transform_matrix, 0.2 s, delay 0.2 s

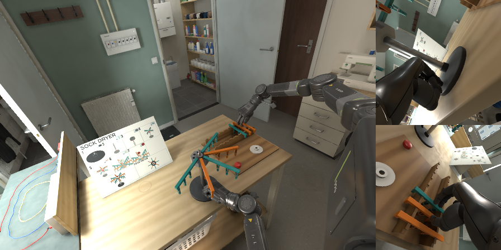R 483 -534 108, 25 -3 -97, 40 91 8, 27, tips 15 26 124, 24 67 126, 7 67 125, -10 40 66, -22 39 59. L 459 -30 20, 63 23 -74, -75 41 -52, 0, tips 21 -44 80, 17 -51 125, 6 -43 75, -10 -40 66, -22 -38 60. Base. Camera 168 351 758, 55 -62 -56, -81 -57 -15
right matrix: -0.880 0.401 0.254 0.483 0.407 0.913 -0.032 -0.534 -0.244 0.075 -0.967 0.108; gripper: 0.027; thumb: 0.015 0.026 0.124; index: 0.024 0.067 0.126; middle: 0.007 0.067 0.125; ring: -0.010 0.040 0.066; little: -0.022 0.039 0.059
left matrix: -0.190 -0.750 0.634 0.459 -0.882 0.414 0.226 -0.030 -0.431 -0.516 -0.740 0.020; gripper: 0.000; thumb: 0.021 -0.044 0.080; index: 0.017 -0.051 0.125; middle: 0.006 -0.043 0.075; ring: -0.010 -0.040 0.066; little: -0.022 -0.038 0.060
base: 0.000 0.000 0.000

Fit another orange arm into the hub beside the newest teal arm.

right matrix: -0.883 0.396 0.252 0.483 0.400 0.916 -0.036 -0.536 -0.245 0.069 -0.967 0.075; gripper: 0.026; thumb: 0.015 0.025 0.124; little: -0.021 0.039 0.059
left matrix: -0.196 -0.759 0.621 0.458 -0.880 0.416 0.230 -0.028 -0.433 -0.501 -0.750 0.012; thumb: 0.021 -0.045 0.080; index: 0.018 -0.048 0.123; middle: 0.006 -0.043 0.076
